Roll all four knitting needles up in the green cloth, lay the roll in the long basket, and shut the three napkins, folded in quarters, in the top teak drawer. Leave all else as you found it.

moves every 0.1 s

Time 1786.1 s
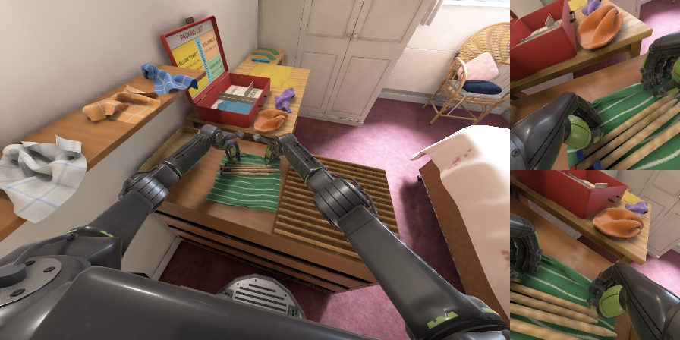C551 R515653385473596495515509598007t515536624i521558625m504558625r487558622l473561609e548586292 L480653387523595479485482403009t515465624i521441625m504441625r488441622l472439609e428598306 E512550

R501498497 Li500496500m500496500
R501498496t500495500i500505500m500505500r500505500l499504500 L500499497501500500500t500505500i500495500m500495500r500495500l500495500
R501499495t500496500i500504500m500504500r500504500l499504500e508502500
R500499495501500500500t500495500i500505500m500505500r500505500l500505500e510503500 L500498496501500500500t500505500i500495500m500495500r500495500l500496500
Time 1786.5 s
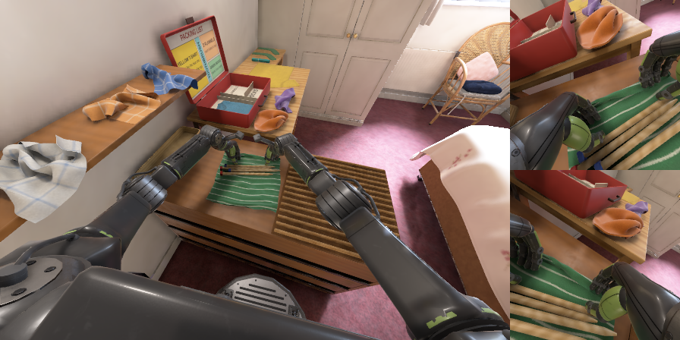C551 R515653384473596495515509598021t515529624i521565625m504565625r487565622l473567609e550588291 L480653386523595480485483403020t515470624i521435625m504435625r488435622l472433609e427599305 E512550

R500498495t500495500i500504500m500504500r500504500l500504500e509504499 L500498496i500497500m500497500r500495500
R499498494t500495500i500505500m500505500r500505500l500504500e507503498 L500499496501500500500t500505500i500496500m500496500r500494500l500496500
R500499494501500500500t501495500i500504500m500504500r500504500l500504500e508503498 L500499496502500499500m500497500
R500499494t501495500i500505500m500505500r500505500l500505500e509503498 L500499495t500505500i500495500m500495500r500494500l500495500
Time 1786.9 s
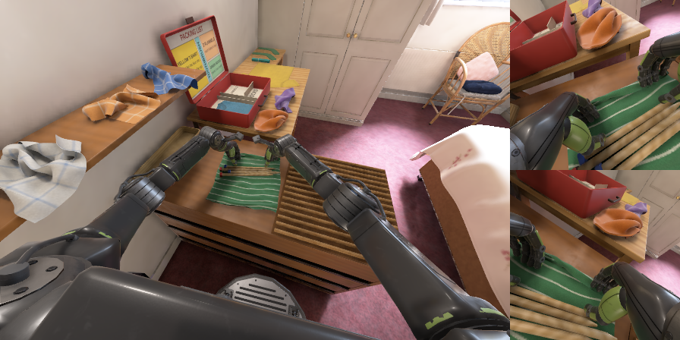C551 R515652382474596497515508599034t515523624i521571625m504571625r487572622l472574609e554589291 L479653385523596482485485402030t515476624i521430625m504430625r488429621l472428609e425600304 E512550

R500499494t500495500i500504500m500504500r500504500l500505500e507501499 L500499495502500500500r500494500
R500499494501500500500t500495500i500505500m500505500r500505500l500505500e507502499 L500499495t500505500i500495500m500496500r500493500l500495500
R500498494t500495500i500504500m500504500r500504500l500504500e509501497 L500499495502500500500t500505500i500497500m500497500r500494500
R500499493m500503500e507502498 L500499495
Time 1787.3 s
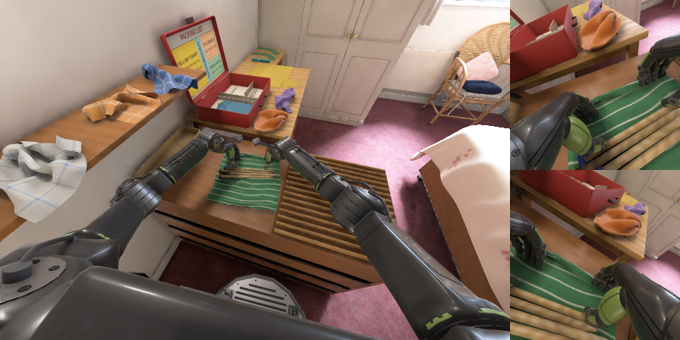C551 R515653381474597498515506599045t515517624i521577625m504577625r487578622l473580609e559591290 L479653383523596484485488402041t515481624i521425625m504425625r488422621l472422609e423601302 E512550

Re503499500 L500499496
Lt500501501
Lr499501501
Lr499502501
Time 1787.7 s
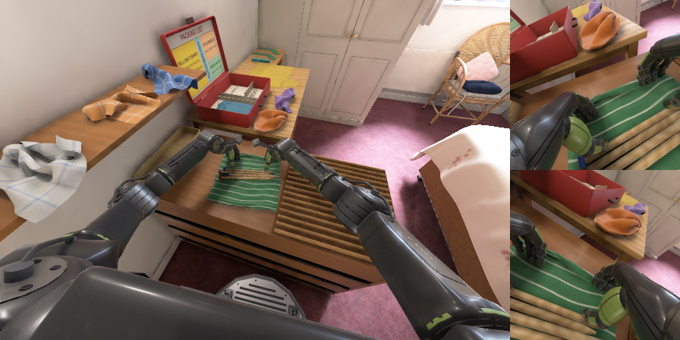C551 R514653380474597498515506599048t515515624i521578625m504579625r487579622l473581609e560591290 L479653383524596485485488402043t515482625i521424625m504424625r488420622l472422609e422601301 E512550

Lr499502501
Lr500503500
R500499498501500500500 L500500498501500500500r500503500
R500499498503500500500 L500500498504500499500r500503500
R501500497505501500500 L500500497506501499500t500499499r500503500
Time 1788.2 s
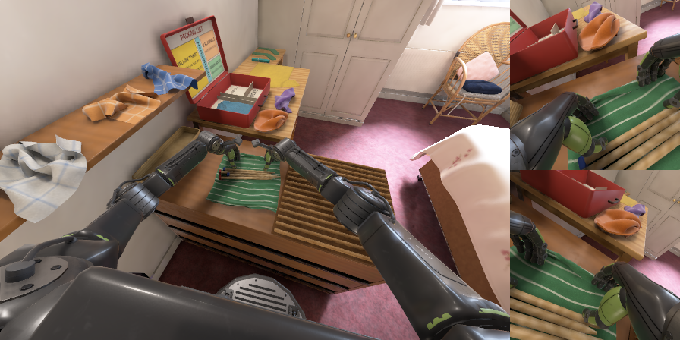C551 R514653380474597499515505599048t515515624i521578625m504579625r487579622l473581609e561591289 L479653383524596486485490402043t515482625i521424625m504424625r487423622l472422609e421602300 E512550

R501500497505501500500e508503498 L500500497507501499500
R500500497504501499500t500497500i500503500m500503500r500503500l500503500 L500500497507501499500t499502500i500498500m500498500r500499500l500498500
R499499497 L500499497504502499500r500497500
R499499496501502500500t500496500i500504500m500504500r500505500l500504500 Lt499505500i500497500m500497500r500495500l500497500
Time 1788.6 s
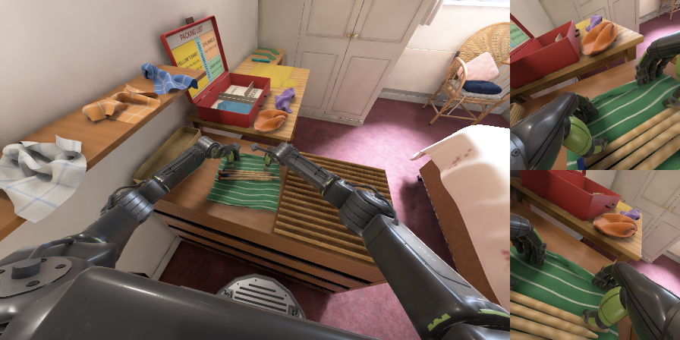C551 R514653379475597506517499599052t515513624i521580625m504581625r487581622l473583609e563592288 L479653382525597495483500402045t515483624i521423625m504423625r487424622l472420609e418604297 E512550

R500499496t500497500i500503500r500503500 L500499498501502500500t500504500
R500499496500502501500t500495500i500504500m500504500r500504500l500504500 L500499497501502500500t500505500i500496500m500496500r500496500l501497500
R500499496500502500500l500502500 L499499496500502500500t500504500
R499499496500502500500t500496500i500504500m500504500r500504500l500503500 L499499496500502500500t500506500i500496500m500496500r500496500l501498500
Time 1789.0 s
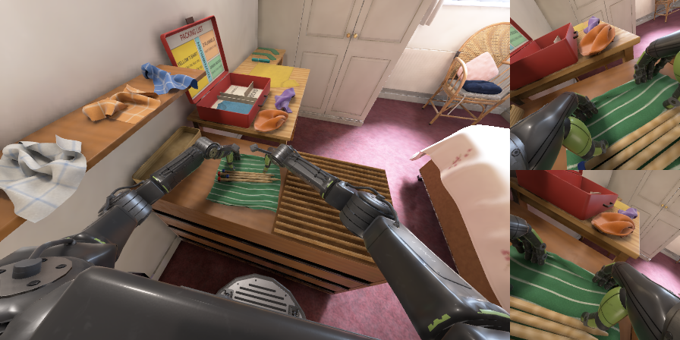C551 R514653378475597507520498598061t515509624i521585625m504585625r487585622l472588609e564593288 L478653381525597495480500402053t515487624i521419625m504419625r487419622l473417609e417604297 E512550

R498499496500503500500t500497500 L499499496500502500500t500505500l500498500
R499498496500503500500t500496500i500505500m500504500r500504500l500503499 L499499496500502500500t500506500i500496500m500496500r500496500l500498501
R498498496500502500500l500503499 L499498497500502500500t500505500l500499501
R499499496500502500500t500495500i500504500m500504500r500504500l500504499 L500498497500502500500t500506500i500496500m500496500r500496500l500498500
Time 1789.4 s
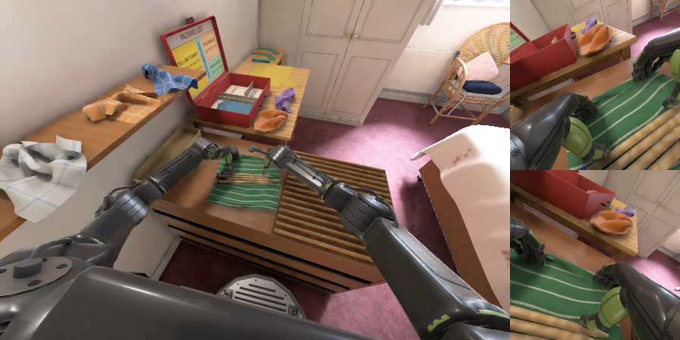C551 R513653377476597508524498597070t515505624i521590625m504589625r487590622l472591608e564594287 L478653380525597494477500403064t515493624i521415625m504414625r487414622l473414610e416604296 E512550

R498499495500502500500m500503500r500503500 L500498496501502500500t500502500
R499499496500503500500t500495500i500504500m500505500r500505500l500503499 L499499496501502500500t500502500i500496500m500496500r500496500l500497499
R500499496m500503500 L499499497500502500500
R499499496500502501500t500496500i500504500m500504500r500504500l500505498 L499499497500502500500t500503500i500496500m500496500r500496500l500497499
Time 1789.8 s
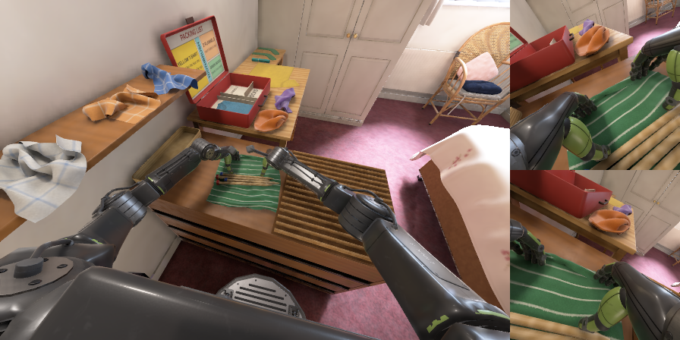C551 R512653376476597509527498596079t515500624i521594625m504594625r487594622l473594607e564595287 L477653379525597494474501403070t515496624i521411625m504411625r487410622l473411609e415604296 E512550

R499499497l500503499 L499498497500502500500
R499499497500502500500t500496500i500504500m500504500r500504500l500503498 L500498497t500504500i500497500m500497500r500496500l500496499
R499498497 L500499497500501500500m500498500
R500499497500501500500 L500499497500501500500l500497499
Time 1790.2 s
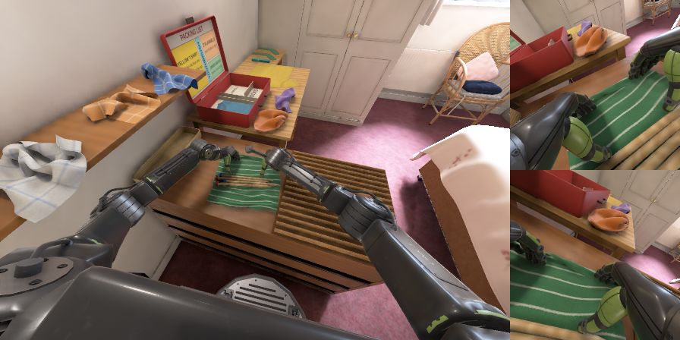C551 R511653375476597509530498595089t515495624i522599625m504598625r487599622l473599605e564596287 L477653378525597493472501404078t515500624i521407625m504407625r487406622l472407608e414603295 E512550

Rl500499501 Ll500498499
hold
Rl500499501
Rl500501500
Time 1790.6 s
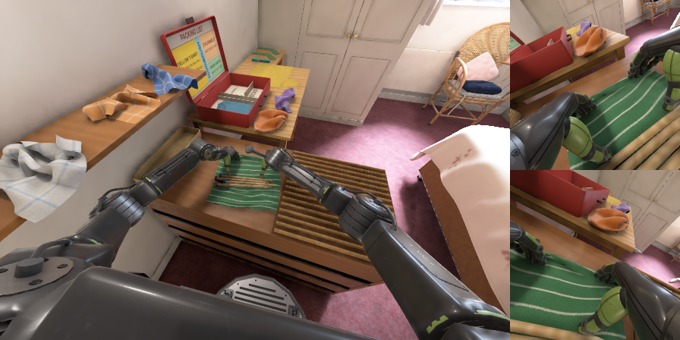C551 R512653374476597509531499595090t515494624i522599625m504599625r487600622l473598606e564596286 L477653378525597493471501404079t515500624i521406625m504406625r487405622l472405607e414603295 E512550

hold
R500497498t500505500i499495500m500495500r500495500l500497501 L501497499t500498500i500501500r500507500l500505502
R499494497501500500500 L500495497501499501500t500489501i499506501m500503500
R499492495502500500500i500499500m501500500r500494500l499497501 L500492496502499501500t501481501i499510501m500505500l500504502
R499493494t500507501i500496501m500498500r500494500l499498501 L500492495502499501500t501473498i499514500m500508499r500502500l500502501
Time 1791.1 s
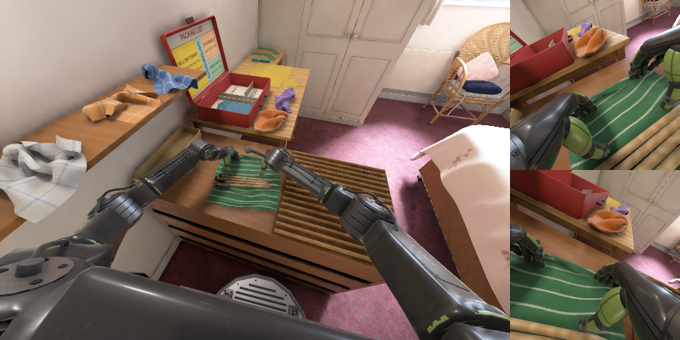C551 R511651374476596511531497595081t515499625i521595625m504595625r487594622l473592608e565596286 L477652377524597495472502404064t515490625i521412626m504409625r487412622l472409609e413603295 E512550

R499495494501500499500t500508500i500490500m500490500l499495501 L499494495t500501499i500504499m500508500r500504500l500506501
R499497494t500502500i500499500m500499500r500498500l499502499 L499497495501499501500t499506499i501502499r500504500l500505500
R499498494500499500500t500507500i500498500m500499500r500498500l500501500 L499498495t499505500i501503500m500505501r500504500l500504500
R499498494499499500500t500506500i500493500m500495500r500495500l500494500 L499498495500499501500m500505500r500505500l500503500
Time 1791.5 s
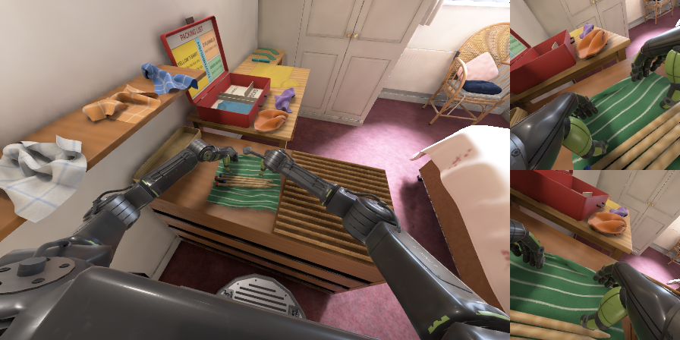C551 R510650372477597511530496595071t515506625i521591626m504592626r487590622l472591608e567597286 L476651375523597496474503404052t515486624i521420625m504417625r487416622l472415609e411603293 E512550

R500499494t500509500m500488500r500488500l500492501 L499498495499499502500t500496500i500505500m500505500r500505500l500505500
R499499494499499500500t500508499i500491499m500488499r500489500l500495500 L499498494t500496500i500505500m500506500r500505500
R499499495498499500500t500509500i500490500m500488500r500489500l500496500 L498498494499499501500i500505500m500505500r500505500l500509500
R499498495498499500500t500501500i500498500m500499500r500496500l500494500 L498499495499499501500t500497500i500505500m500505500r500506500l500504500
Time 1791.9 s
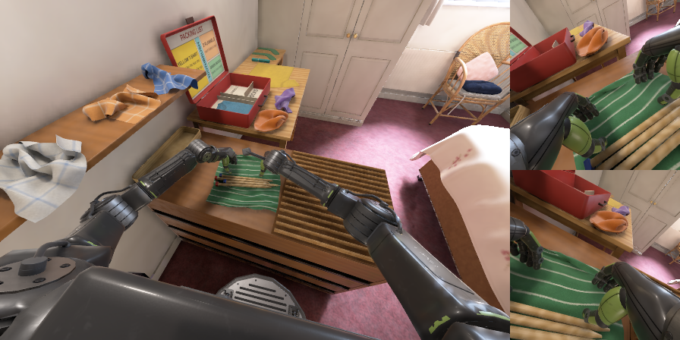C551 R510650369477597509529498596046t515517624i521578625m504577625r487577622l473582609e567597285 L475650373522598495475501403041t515481624i521426626m504425626r487423622l472422609e410603293 E512550

R499498495498499501500t501507499i500496500m500498500r500496500l500492500 L499499495499499501500t500497500i500506500m500505500r500507500l500505500
R499499495498499501500t500504500i500494500m500495500r500495500l500496500 L499498495498499501500t500496500i500506500m500505500r500506500l500504500
R499499496498499500500t500508500i500491500m500491500r500496500l500494500 L499498496498499501500t500490500i500506500m500505500r500506500l500506500
R500499497498499500500t500505499i500496499m500498499r500496500l500495500 L500498497498500501500i500505500m500505500r500506500l500505500
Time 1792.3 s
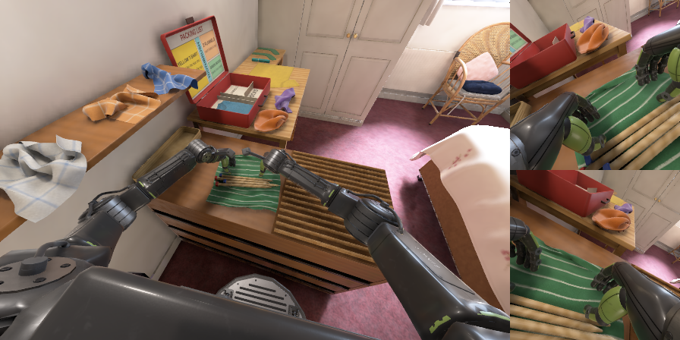C551 R509650368476597506528501596033t515523625i521571626m504571625r487571622l473574609e567597285 L474650372520598493477498403028t515476624i521434626m504431625r487431622l472429609e409603292 E512550

R500499497498500500500t500502500i500496500m500497500r500496500l500497500 L500499498498500501500t500496500m500505500r500506500l500505500
R500501498498500501500t500503500i500496500m500495500r500495500l500496500 L500501498497500501500t500499500i500502500m500501500l500504500
R500503498497500501500m500496500l500496500 L501503498497500501500t501491497i500506498m500503499
R500505498497500501500t500501500i500499500m500499500 L501505499496500501500t500498499i500502499m500502499
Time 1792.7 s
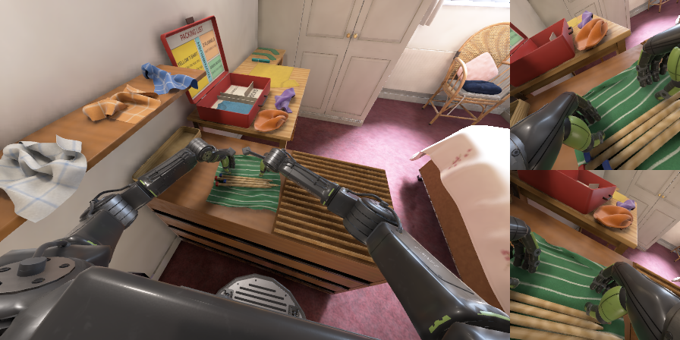C551 R509651367475597502527505596024t515527624i521565625m504567625r487566622l473568609e567597286 L474651371519598489477494403017t515469624i521439625m504435625r487437622l472434609e410603293 E512550

R500505499498500501500t500506499i500496499m500499500 L500505499496500501500t501492498i500504499m500503499
R500504498498500501500t500502500i500499500m500498500 L500504499497500501500t501488497i499506499m500504499
R501502498t500499500i500501500m500499500r500501500l500501500 L501502498
R501501498 L501500498t500499500i500499500m501500500r500499500l500499500
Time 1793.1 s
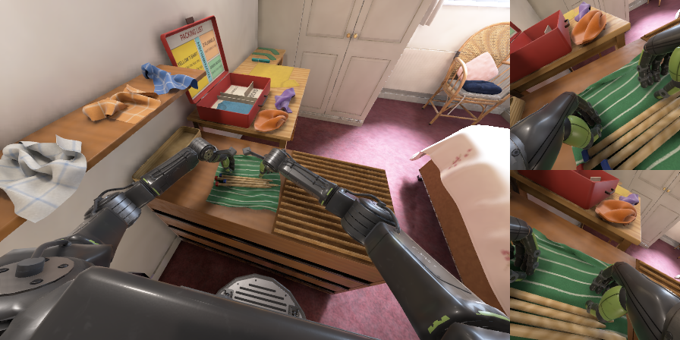C551 R509653366474597499527508596020t515530624i521564625m504565625r487565622l473567609e566597285 L474653371518597485477489403000t516457621i520445624m504440624r487437622l472435609e412603294 E512550

R500500497t500497500i500503500m500502500r500503500l500502500 L500500497t499513503i501491501m500495501r500497500l500497500
L500500497500501500500t499516503i501489501m500494501r500496500l501496500
R500500497t500498500i500503500m500502500r500504500l500502500 L500500496t499514502i500490501m500494501r500494500l501495500
R500500497l500502500e501498501 L500500496501500500500i500495501
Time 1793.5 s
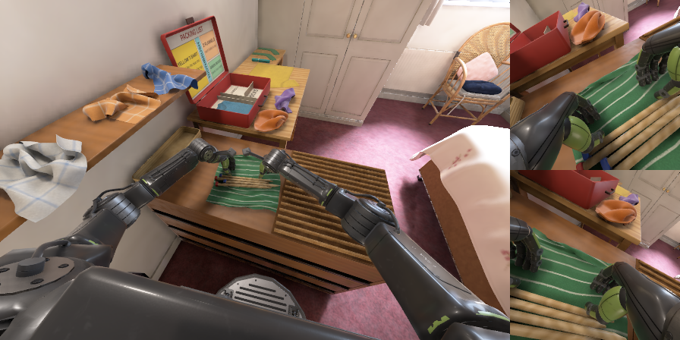C551 R508653366474597499527508596025t515527624i521567625m504567625r487567621l473569609e566597285 L474653370518597485476490404020t515470624i521435625m504435625r488435621l473431610e411603294 E512550

R500500497501501500500t500497500i500502500m500502500r500505500l500503500 L499500496501500500500t500506501i500496501m500495501r500493500l500497500
R500500497m500502500 L499500497501501500500i500498500m500495500r500494500
R500500497t500497500i500502500m500503500r500505501l500502500 L499500496501501500500t500505500i500497500m500493500r500493500l500497500
R500500497500501500500 L499500496501501499500
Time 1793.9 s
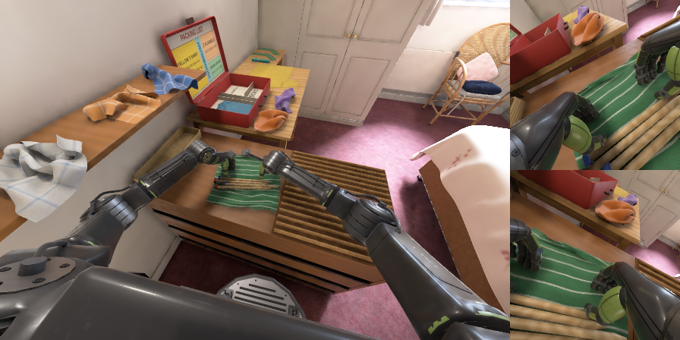C551 R508653365475597500528507596031t515524624i521570625m504570625r488571621l473572609e567597285 L473653369518598487475491404033t515477624i521430625m504429625r488427621l473427610e410603293 E512550

R500500497501501500500t500497500i500503500m500503500r500505501l500502500 L499500497t500505500i500496500m499493501r500494500l500496500
R500500497 L500500497501500500500t500503500
R500500498t500497500i500503500m500502500r500505500l500503500 L500500497502500500500t500503500i500496500m499493501r500494501l500496500
R500500498500501500500r500505500 L499500497r500497501
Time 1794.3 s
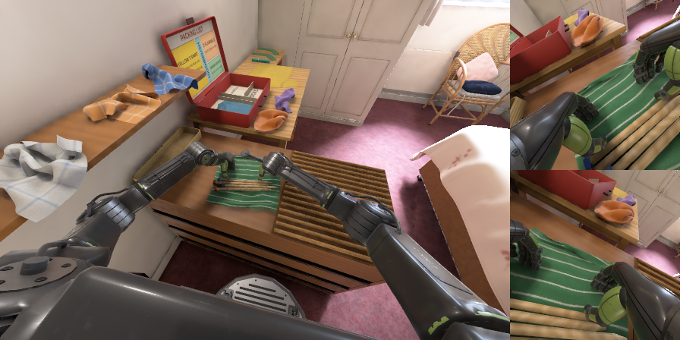C550 R506650370475597501528506596037t515521624i521573625m504573625r488574621l473575609e566594291 L471650373518598489476494403041t515481624i521425625m504424625r488421621l473423610e408600296 E512550

R500500498t500497500i500502500m500502500r500506500l500503500 L499500497501501500500t500504500i500497500m500493501l500497500
R500500498501501500500m500502500 L499500497
R500500498t500497500i500502500m500503500r499505501l499502500 L500500497501501500500t500504500i500497500m500494500r500498500l500497500
Rm500503500 L500500497
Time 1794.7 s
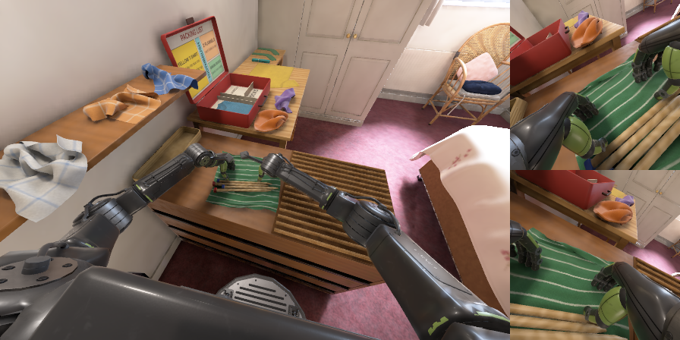C550 R506650369476597502529505595041t515519624i521575625m504575625r488578621l473578609e566595290 L471650372519598490475495403048t515484624i521423625m504419625r488419622l473420610e407600294 E512550

Rl500501500 L500500498t500503500i500498500
R501500499r500502501 Lm501498501
Rm500499500 Lm501499501r500501500
Rm500499500 Lm501500501
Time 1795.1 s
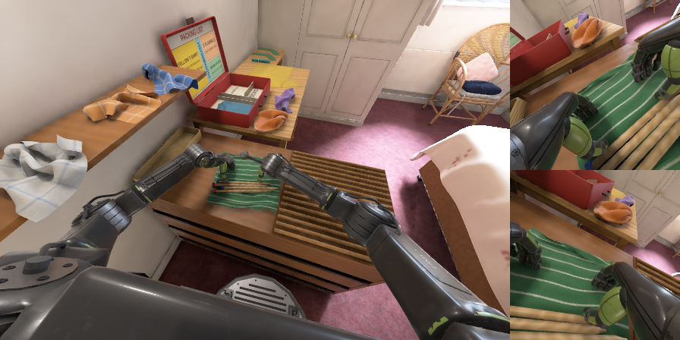C550 R506650369476597503529505595044t515517624i521576625m504577625r488579622l473579609e566595290 L471650372519598491474496403053t515486624i521420625m504417625r488418622l473418610e406600294 E512550

Rr499501501 Lr500502500
Lt500500501m500501500
Rr499500500 Lm500501500e503504498
Lm500502500e508511495
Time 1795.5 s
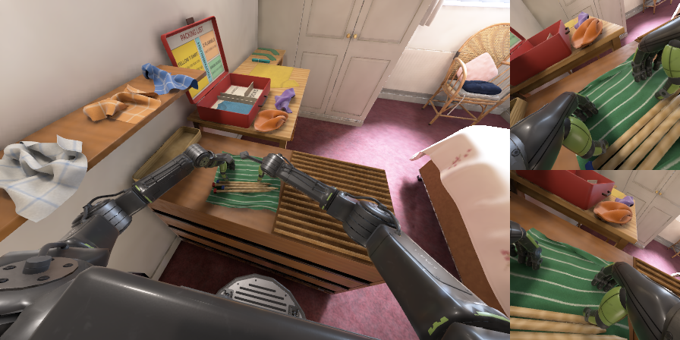C550 R506650369476597503529505595044t515517624i521576625m504576625r487578622l473579609e566595290 L471650372519598491474496403052t515487625i521420625m504418625r488420622l473418610e407601294 E512550

Le512517492
Lt500500499m499502500e515518491
Rr500499501 Lm499502500e517518491
Le515514492
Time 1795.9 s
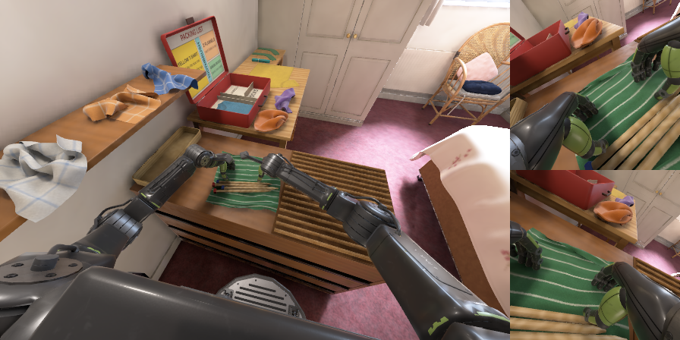C551 R508653364476597503530505595044t515517624i521576625m504576625r487578621l473579609e567598285 L473653367519598490473496404051t515486625i521420625m504419625r488420622l473418610e413611286 E512550

Lm500502500
L500500499
Rr499499500
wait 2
R500498499t500502500i500499500r500493500l500494500 L500498499t500498500i500501500r500506500l500505500
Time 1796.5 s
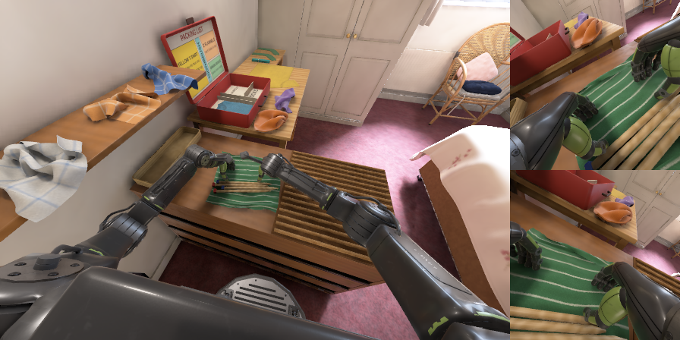C551 R508653364476597503530505595044t515517624i521576625m504576625r487578622l473579609e567598285 L473654367519598490473496404051t515486624i521420625m504420625r488420622l473418610e415613285 E512550

R501496499500500500500t500506500i500497500m500499500 L500496499500500500500t501493500i500504500m500502500
R501493499t501512498i500493499m500497499 L501493499t501485498i500508499m500504499l500504500
R501491499501500500500t501512498i500493499m500496499r500498500l500498500 L501491499t501484498i500509499m500505499r500503500l500503500
R501490499t500497501i500501501m500498501r500503500l500503500 L501490499501500500500t499504500i500499500m500501500r500498500l500498500
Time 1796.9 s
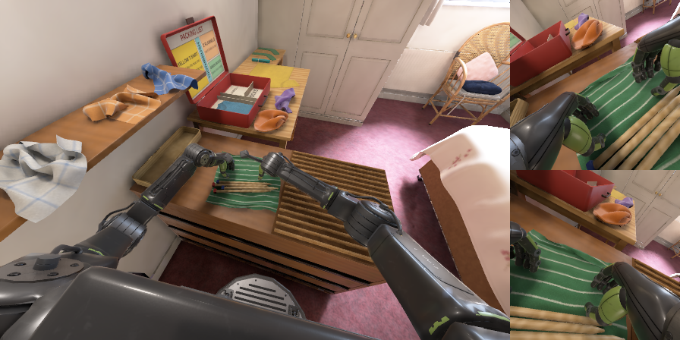C551 R508651364476597503530504595029t516528622i521570625m504573624r487571622l473573609e568598284 L473652367519598490473496404032t516473623i521428625m504424624r488426622l472424610e415613285 E512550

R502491498i500504501m500500501 L501490499t499509502i500496501m500500501l500498500
R501491496 L500490497
R500491492t500497500 L500490493499501500500i500499500r499500500
R499490487499501501500 L499490488498502500500i500501500r500501500
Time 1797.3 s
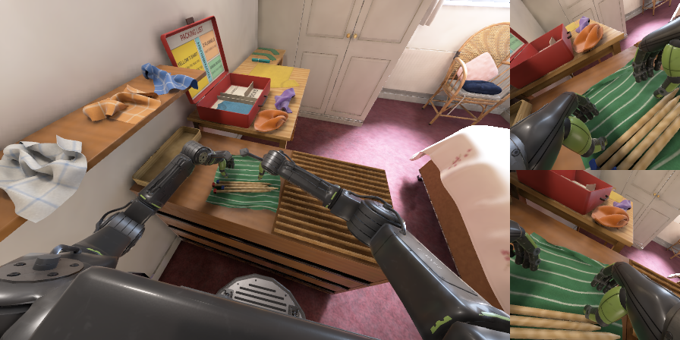C551 R508648362476597504530504595038t515521624i521574626m504573625r487574622l473576609e570597284 L472648365519598490472496404042t515482625i521424626m504424625r488424622l472422610e413612285 E512550

R499490483498501501500t500499500m500501500 L499489485498502500500m500501500l500501500
R499490481498501501500 L499489484498502500500t500499500
R498490481498501501500t500499500i500501500r500501500l500501500e507499499 L498490484498502500500t500498500i500501500r500501500
R498492484498500500500 L499492486498502500500t500499500m500501500
